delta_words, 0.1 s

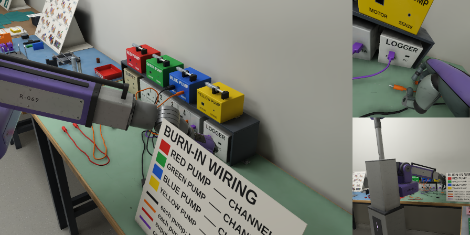R 71 688 896, -3 98 22, 98 0 18, 6, tips 18 30 104, 18 67 105, 6 36 87, -9 31 79, -18 32 70. Base. Camera 1530, 0 51 86, 100 1 0

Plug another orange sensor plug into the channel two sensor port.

R left 4 down 1 away 3 tipaway 0 close 1t500500501i500500500m500500500r500500499l500500500 B500500500
